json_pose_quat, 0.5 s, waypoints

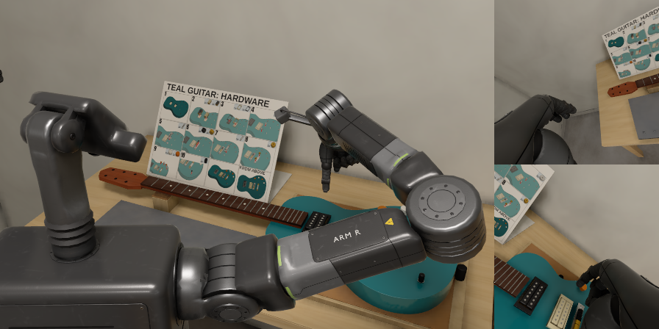R 400 -432 235, 0 0 -100, 91 -41 0, 49, tips 15 3 125, 15 90 126, 7 43 75, -10 40 66, -22 39 59. L 388 268 461, 1 -1 -100, -100 0 -1, 96, tips 15 12 123, 21 -106 124, 4 -106 125, -13 -107 122, -28 -104 102. Base. Camera -529 -264 817, 86 2 -51, 1 -100 -2
{"right": {"position": [0.400, -0.432, 0.235], "rotation": [0.001, -0.839, -0.545, 0.001], "gripper": 0.049, "thumb": [0.015, 0.003, 0.125], "index": [0.015, 0.090, 0.126], "middle": [0.007, 0.043, 0.075], "ring": [-0.010, 0.040, 0.066], "little": [-0.022, 0.039, 0.059]}, "left": {"position": [0.388, 0.268, 0.461], "rotation": [0.000, 0.707, -0.707, 0.005], "gripper": 0.096, "thumb": [0.015, 0.012, 0.123], "index": [0.021, -0.106, 0.124], "middle": [0.004, -0.106, 0.125], "ring": [-0.013, -0.107, 0.122], "little": [-0.028, -0.104, 0.102]}, "base": [0.000, 0.000, 0.000]}

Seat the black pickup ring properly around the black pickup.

{"done": true}
